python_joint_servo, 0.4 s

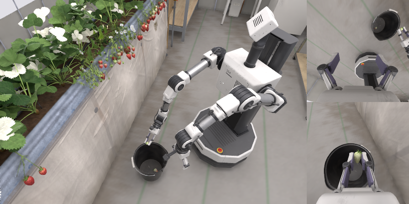R joints 83 -7 66 -26 40 3, 714 -96 419, 73 39 -57, 51 -86 6, 19. L joints 125 0 67 0 -58 0, 680 248 745, 0 0 -100, 0 -100 0, 96. Torso joints 402. Camera 1018 608 1752, -30 -59 -75, -89 45 0
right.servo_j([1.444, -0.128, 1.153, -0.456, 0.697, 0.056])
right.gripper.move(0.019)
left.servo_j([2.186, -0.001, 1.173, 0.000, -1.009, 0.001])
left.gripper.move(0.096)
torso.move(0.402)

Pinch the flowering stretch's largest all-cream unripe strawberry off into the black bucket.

right.servo_j([1.134, -0.117, 0.579, -1.040, 0.541, 0.548])
right.gripper.move(0.017)
left.servo_j([2.186, -0.001, 1.173, 0.000, -1.010, 0.001])
